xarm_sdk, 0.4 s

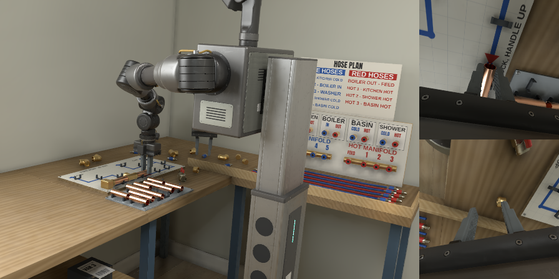R 370 -272 92, 0 0 -100, 84 55 0, 42. L 509 -61 23, 0 0 -100, -100 -2 0, 20. Base. Camera -640 1303 542, 52 -83 -20, -84 -54 7
right.set_servo_cartesian([369.8, -271.6, 91.7, 179.9, -0.1, 123.3])
right.set_gripper_position(328)
left.set_servo_cartesian([509.5, -60.9, 23.2, 179.8, 0.1, -88.8])
left.set_gripper_position(156)
base.move(0.0, 0.0, 0.0)

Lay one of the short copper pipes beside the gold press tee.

right.set_servo_cartesian([369.9, -271.4, 91.7, 179.9, -0.1, 123.3])
left.set_servo_cartesian([509.0, -46.4, 23.6, 179.8, 0.1, -88.8])
left.set_gripper_position(2)
